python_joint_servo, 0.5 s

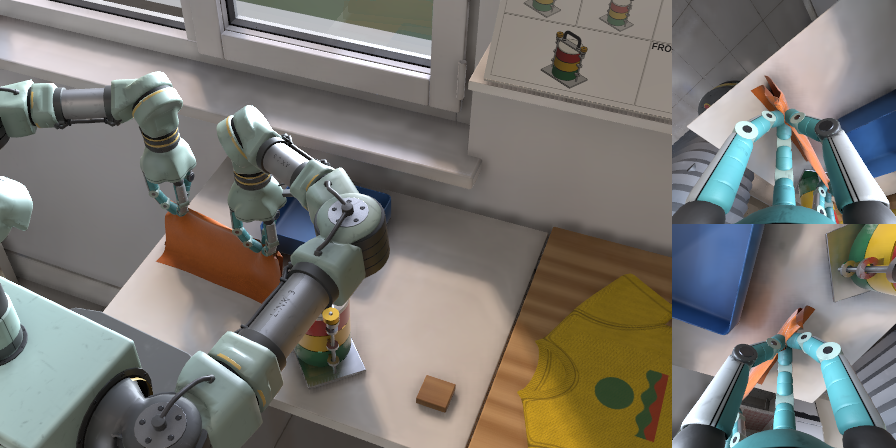R joints 95 9 -94 80 -120 106 37, 533 6 108, 1 -1 -100, -100 -1 -1, 2, tips 0 -5 148, 9 7 148, -8 7 149. L joints 95 36 -93 93 -122 107 23, 538 193 111, 2 0 -100, 100 1 2, 0, tips 0 9 149, 4 -4 149, -7 -4 148. Torso joints 265. Base. Camera -309 -677 1205, 60 38 -70, 50 -86 -4
right.servo_j([1.651, 0.161, -1.641, 1.402, -2.086, 1.848, 0.645])
right.gripper.move(0.002)
right.move_thumb(0.000, -0.005, 0.148)
right.move_index(0.009, 0.007, 0.148)
right.move_middle(-0.008, 0.007, 0.149)
left.servo_j([1.650, 0.634, -1.629, 1.632, -2.127, 1.876, 0.410])
left.gripper.move(0.000)
left.move_thumb(0.000, 0.009, 0.149)
left.move_index(0.004, -0.004, 0.149)
left.move_middle(-0.007, -0.004, 0.148)
torso.move(0.265)
base.move(0.000, 0.000, 0.000)

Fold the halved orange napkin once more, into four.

right.servo_j([1.774, 0.132, -1.631, 1.339, -2.034, 1.913, 0.552])
right.gripper.move(0.020)
right.move_thumb(0.000, 0.016, 0.135)
right.move_index(-0.015, -0.009, 0.130)
right.move_middle(0.018, -0.011, 0.129)
left.servo_j([1.777, 0.635, -1.626, 1.608, -2.092, 1.963, 0.362])
left.gripper.move(0.024)
left.move_thumb(0.000, -0.014, 0.135)
left.move_index(-0.021, 0.013, 0.129)
left.move_middle(0.019, 0.012, 0.129)
